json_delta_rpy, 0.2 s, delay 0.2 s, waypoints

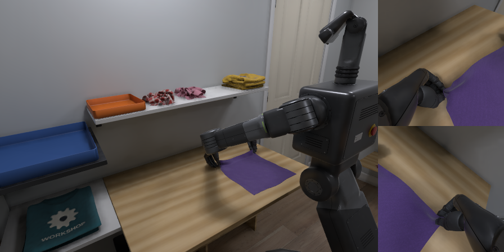R 533 -183 804, -32 12 -94, 94 17 -30, 0, tips 15 42 126, 22 53 126, 4 48 126, -13 47 122, -28 49 109. L 535 120 806, -37 -26 -89, -92 18 34, 0, tips 14 -43 123, 21 -56 126, 4 -51 125, -12 -49 122, -28 -50 109. Base. Camera -360 841 1493, 81 -47 -35, -52 -85 -5

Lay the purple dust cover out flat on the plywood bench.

{"right": {"position": {"x": 8.0, "y": -2.0, "z": 0.6}, "rotation": {"roll": 0.0, "pitch": 0.3, "yaw": -0.1}, "grip": 0.29, "thumb": {"thumb_x": 0.0, "thumb_y": -17.1, "thumb_z": -1.2}, "index": {"index_x": -0.8, "index_y": 15.1, "index_z": -1.1}, "middle": {"middle_x": -0.4, "middle_y": 20.7, "middle_z": -0.7}, "ring": {"ring_x": 0.0, "ring_y": 17.9, "ring_z": -0.1}, "little": {"little_x": 0.3, "little_y": 20.4, "little_z": -0.3}}, "left": {"position": {"x": 8.4, "y": 5.1, "z": 0.1}, "rotation": {"roll": -0.3, "pitch": 0.2, "yaw": 0.1}, "grip": 0.28, "thumb": {"thumb_x": 0.7, "thumb_y": 16.7, "thumb_z": 1.1}, "index": {"index_x": 0.0, "index_y": -10.6, "index_z": -0.2}, "middle": {"middle_x": 0.0, "middle_y": -16.0, "middle_z": 0.5}, "ring": {"ring_x": -0.3, "ring_y": -17.7, "ring_z": -0.2}, "little": {"little_x": -0.1, "little_y": -17.7, "little_z": 0.0}}, "base": {"forward": 0.2, "left": 0.1, "turn_left": 0.0}}
